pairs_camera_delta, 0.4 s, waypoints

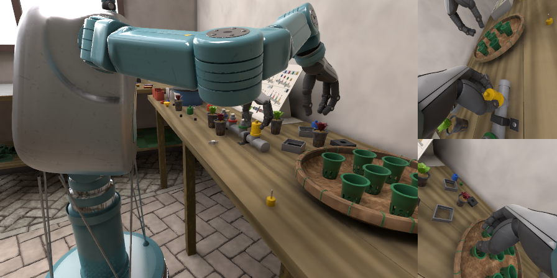R 279 -76 640, -1 94 34, 93 -12 34, 30, tips 15 24 125, 24 69 125, 6 69 125. L 158 -50 829, 1 94 34, -89 -14 43, 26, tips 18 -27 124, 24 -69 125, 6 -67 125. Base. Camera 1078, 1 -94 -34

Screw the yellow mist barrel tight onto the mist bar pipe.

R: position x=+0 y=+0 z=+0 grip=-1 thumb thumb_x=+0 thumb_y=+0 thumb_z=+1 index index_x=+0 index_y=+0 index_z=+0 middle middle_x=+0 middle_y=-1 middle_z=+0 | L: position x=+0 y=-10 z=-5 rotation rx=+0.0 ry=+0.2 rz=+0.1 grip=+6 thumb thumb_x=+0 thumb_y=+3 thumb_z=+0 index index_x=+0 index_y=-4 index_z=+0 middle middle_x=+0 middle_y=-4 middle_z=+0 | base forward=+0 left=+0 turn_left=+0.0
